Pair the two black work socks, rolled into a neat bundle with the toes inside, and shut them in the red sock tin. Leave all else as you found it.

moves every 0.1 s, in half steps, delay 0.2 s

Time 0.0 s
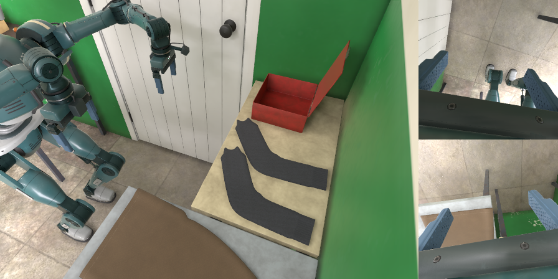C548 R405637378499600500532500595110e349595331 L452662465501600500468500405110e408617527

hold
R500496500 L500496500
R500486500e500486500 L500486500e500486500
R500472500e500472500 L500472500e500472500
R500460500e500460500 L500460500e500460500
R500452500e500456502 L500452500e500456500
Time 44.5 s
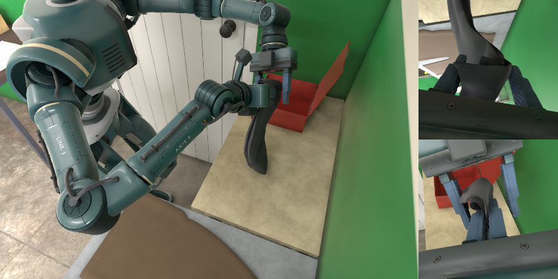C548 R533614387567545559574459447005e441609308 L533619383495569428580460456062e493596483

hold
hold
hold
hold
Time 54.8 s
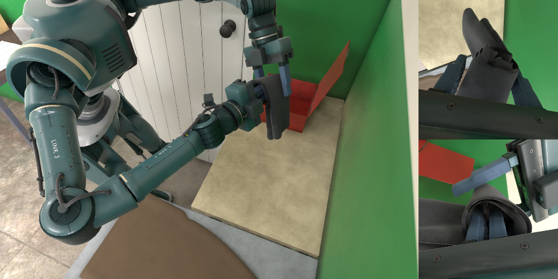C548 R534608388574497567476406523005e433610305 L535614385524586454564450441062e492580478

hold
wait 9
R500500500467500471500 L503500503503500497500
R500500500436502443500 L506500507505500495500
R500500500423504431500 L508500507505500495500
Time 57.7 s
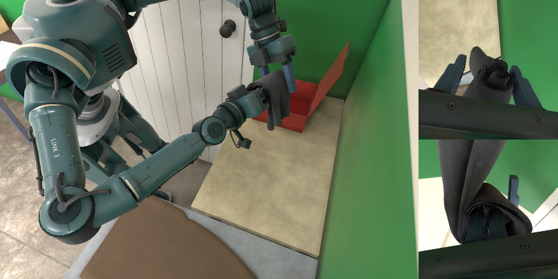C548 R534608388574497567451566557005e433610305 L539614389533587463558450435062e491577478

L500500500500500500460
L500500500500500500460
L500500500500500500490
L498502500500500500490
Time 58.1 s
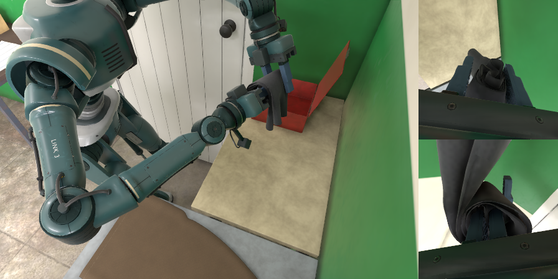C548 R533608388574497567451566557005e434610305 L539614389533587463558450435039e491577478

L498502500500500500490
L498502500500500500490
L498502500500500502490
L498502500500500502490
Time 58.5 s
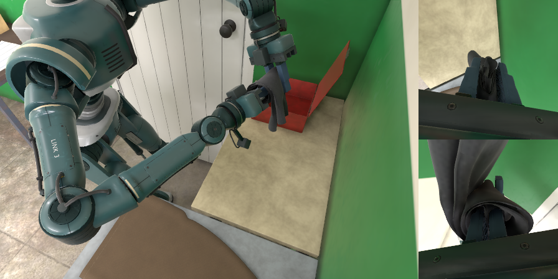C548 R533609389574498567450565557005e434610305 L540614389534586462558449436021e491577478

L496504501500500502492
L496504501502500500492
L498502500502500500492
L498502498502502502492
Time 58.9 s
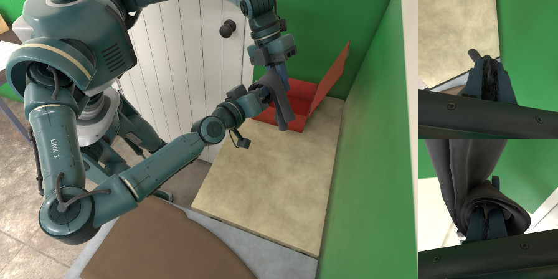C548 R533609389574498567450565557005e433610305 L540614389534586462558449436015e491577478

L496504501500502502493
L496504501500500502500
hold
hold
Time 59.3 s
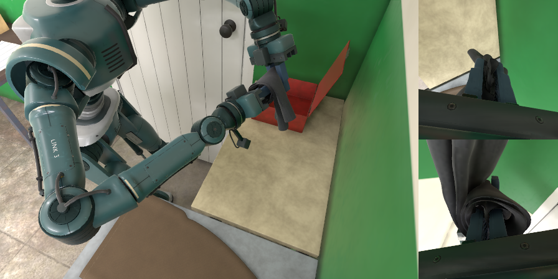C548 R533609388574498567450565557005e433610305 L540614389534586462557449436015e491578478

hold
hold
hold
hold
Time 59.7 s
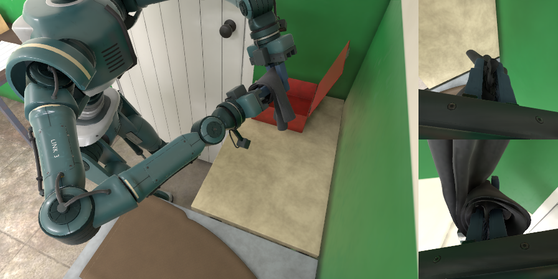C548 R533609389574498567450565557005e433610305 L540614389534586462557449436015e491578478

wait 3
R503498497498500498510
R503498497498500498507
hold
hold
L500502502
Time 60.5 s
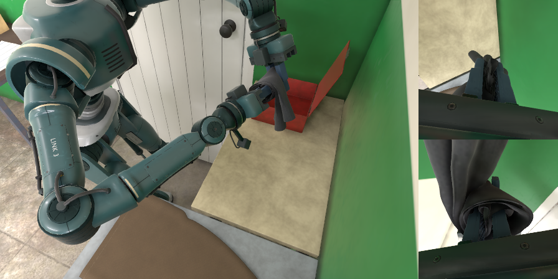C548 R533609388574498568450565557011e434609305 L540614389534586462558449436014e491578478

L518502518
L539504538
R502496498 L555504555
L559500554
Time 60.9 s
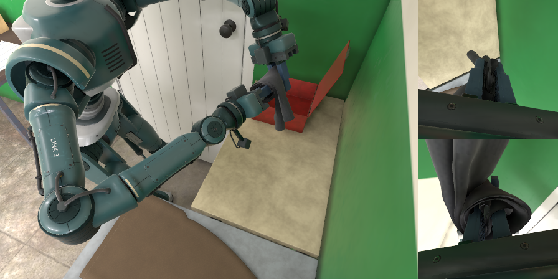C548 R533609388574498567450566556012e434609305 L542614391534586462558450436014e491578478

L556500549
L554500547
L544500541
L534498531
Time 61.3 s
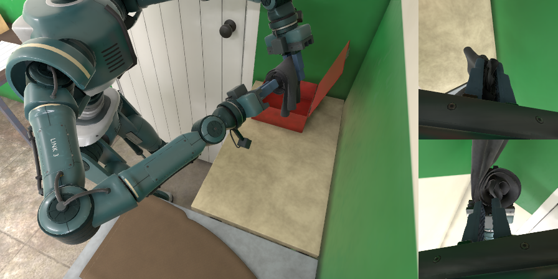C548 R533608388574498567450566557012e434609305 L554614402533587463558450435014e492580483

L518500516
hold
L500500500
hold
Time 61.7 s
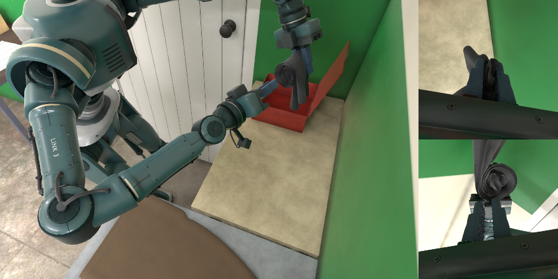C548 R533608388574498567451566557012e434609305 L560614407533586462558450436014e492581483

hold
hold
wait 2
R500500500533500529528 L504520536505492505500e502496518
R500500500566498559500 L506540572512484510500
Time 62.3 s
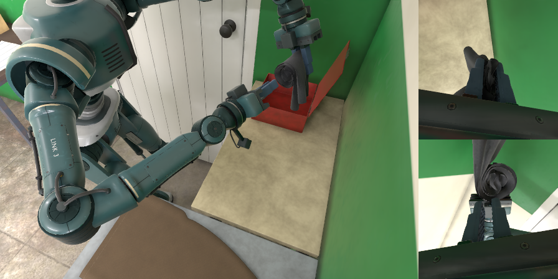C548 R533608388574498567450566557012e434609305 L560614407534586463558450436014e492581484

R500500502580496572500 L508548590515480513500
R500500500582496572500 L507548589515480513500
R500500498582496574500 L507548589515480513500
R500502500582496574500 L505548589515480513500
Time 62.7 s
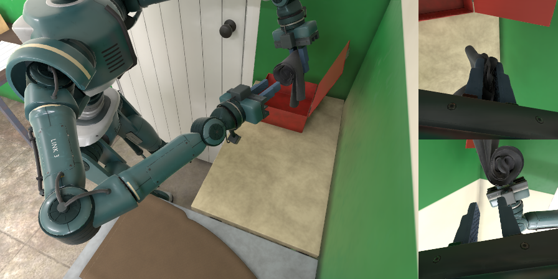C548 R533608388574498567435520573032e434609305 L561621419532590472566457438014e493582490

R502498500580496572500 L505548589515480513500e498508529
R500500500580496572500 L507548589515480513500
R500498498580496572500 L507548587515480511500
R500502500580496574500 L505552585515480511500
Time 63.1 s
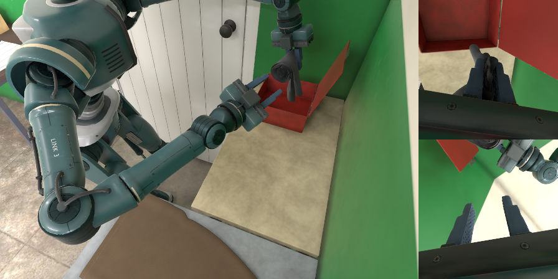C548 R533608388574498567444443560040e434608305 L562631438527595486577470444014e493585497

R500500502582496572500e504486499 L502560575513480511500
R500500502582496572500e504486499 L500572564513482511500
R500500500580496574500e502484498 L495584542
R500500500582496574500 L493590524505496503500
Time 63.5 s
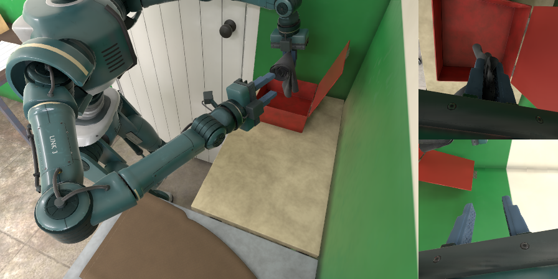C548 R533608388574497567487401510040e434606304 L564642456520598499586482453014e492589502

R500500500582496574500e502490500 L492592512
R500500500582496574500 L491592506
R500500500580496572500e502490500 L493574504e498530498
R498500500582496574500 L497556503
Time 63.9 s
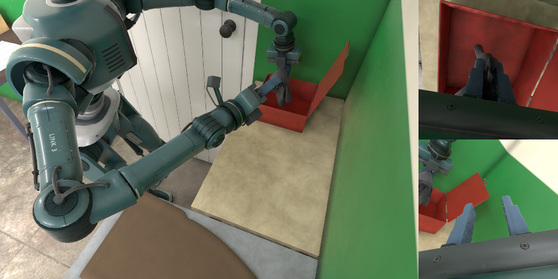C548 R533608388574497567539420454040e435603304 L563661462517598504589486456014e492597503

R500498498582496574500e500496500 L509534496497498497500
R500500500577496569500 L520526489496500493500
R502500500548498542500 L526520486496500491500
R500500500518500518500 L526520486496500491500
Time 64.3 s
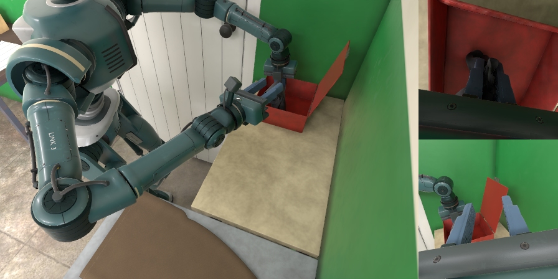C548 R533608388574498567566488426040e435602304 L563674462518598503589485457014e492603502

R500500500503500503500 L526520488496500491500
L528518488496500491500
L528518488496500491500
L526520488496500491500
